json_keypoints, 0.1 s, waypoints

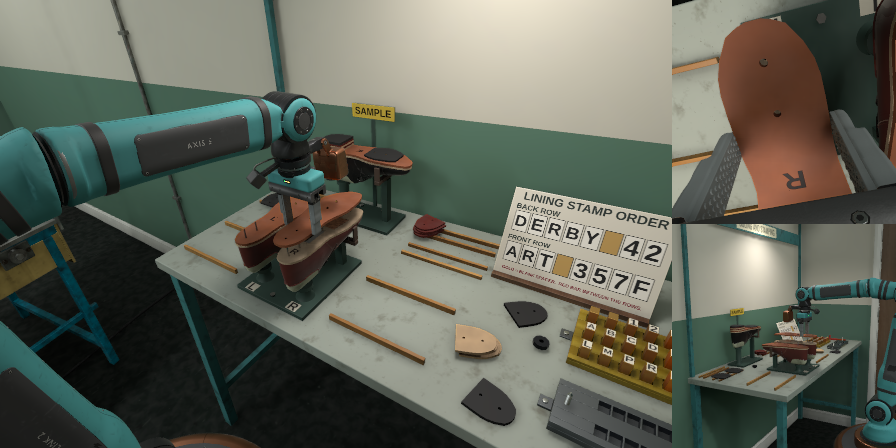R 486 -155 194, 0 0 -100, 26 97 0, 66. Camera -123 -499 611, 78 34 -52, 36 -93 -7
{"arm": {"points": [485.3, -154.8, 314.5, 474.5, -196.6, 194.6, 496.7, -113.7, 194.4]}}

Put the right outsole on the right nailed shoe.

{"arm": {"points": [484.9, -154.3, 309.0, 475.8, -190.4, 189.1, 494.9, -119.2, 188.9]}}
